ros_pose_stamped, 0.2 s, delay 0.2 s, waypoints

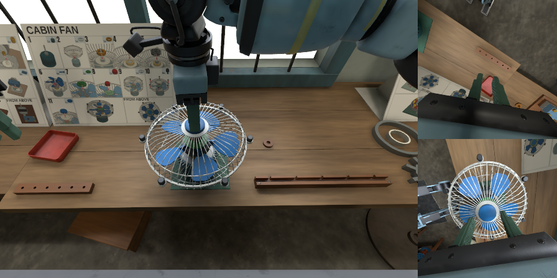R 478 30 992, 0 0 -100, 100 8 0, 56. L 420 374 998, 0 0 -100, -34 94 0, 22. Base. Head 0 52. Camera 203 0 1261, 62 0 -79, 0 -100 0
right_pose: {position: {x: 0.4785, y: 0.0298, z: 0.9922}, orientation: {x: -0.679, y: -0.734, z: 0.001, w: 0.000}}
right_gripper: {position: 0.0564}
left_pose: {position: {x: 0.4202, y: 0.3739, z: 0.9976}, orientation: {x: 0.170, y: -0.985, z: -0.001, w: 0.001}}
left_gripper: {position: 0.0217}
base: {forward: 0.0000, left: 0.0000, turn_left: 0.000}
head: {pan: 0.000, tilt: 0.908}

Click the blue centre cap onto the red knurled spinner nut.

right_pose: {position: {x: 0.4784, y: -0.0178, z: 1.0146}, orientation: {x: -0.680, y: -0.734, z: 0.002, w: 0.000}}
left_pose: {position: {x: 0.4206, y: 0.3732, z: 0.9978}, orientation: {x: 0.170, y: -0.985, z: -0.001, w: 0.001}}
base: {forward: 0.0000, left: -0.0001, turn_left: 0.000}
